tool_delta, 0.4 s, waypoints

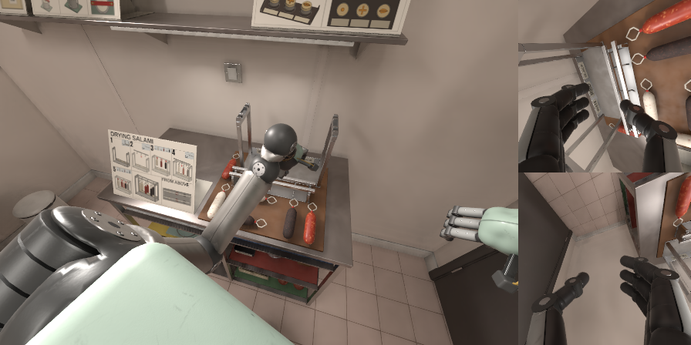R 450 390 190, 27 87 41, -84 1 55, 45, tips 0 -32 145, 23 31 146, 0 31 147, -23 31 146. L 110 467 489, 26 82 52, -55 56 -62, 46, tips 0 32 145, 23 -31 147, 0 -31 147, -23 -31 147. Base. Camera 1588, 0 72 69, 100 0 0

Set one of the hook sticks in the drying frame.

R500500500500500500501t500500500i500500500m500500500r500500500 L448576526484501457499t500500500i500500500m500501500r500501500 B500500500
